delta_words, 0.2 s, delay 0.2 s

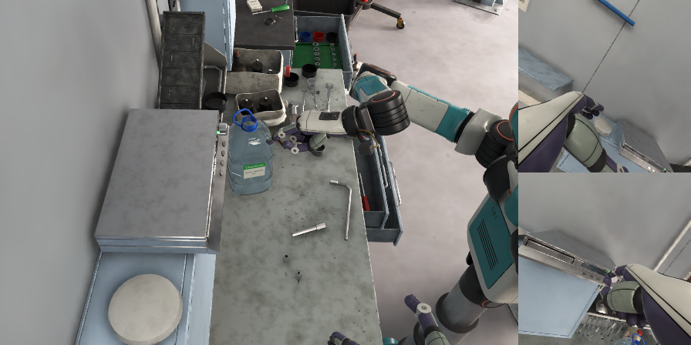R 89 776 682, -41 91 -7, -86 -36 35, 0, tips 33 78 95, 29 110 115, 6 29 74, -8 26 69, -19 28 64. L 152 567 218, -41 31 86, 90 0 43, 93, tips 15 10 122, 21 -103 119, 4 -105 123, -13 -106 119, -28 -102 98. Camera 841, 1 78 63, 100 -1 0

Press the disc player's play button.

done
